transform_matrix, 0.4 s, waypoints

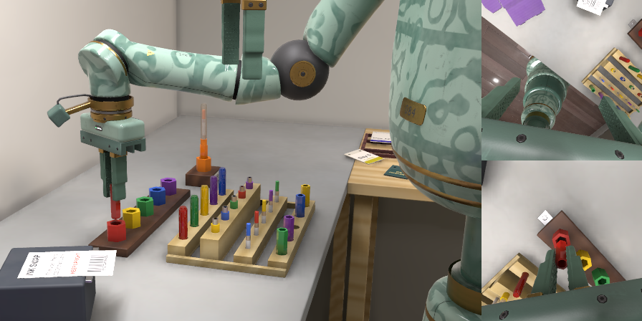R 492 -311 898, 0 0 -100, 55 -83 0, 14. L 346 -42 1139, 0 0 -100, 0 -100 0, 110. Base. Camera 506 709 1238, -20 -94 -28, -98 21 2
right matrix: 0.834 0.552 -0.001 0.492 0.552 -0.834 0.001 -0.311 -0.001 -0.001 -1.000 0.898; gripper: 0.014
left matrix: 1.000 0.001 -0.001 0.346 0.001 -1.000 0.001 -0.042 -0.001 -0.001 -1.000 1.139; gripper: 0.110
base: 0.000 0.000 0.000

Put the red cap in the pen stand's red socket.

right matrix: 0.834 0.552 -0.011 0.492 0.552 -0.834 -0.008 -0.310 -0.014 0.000 -1.000 0.882; gripper: 0.009
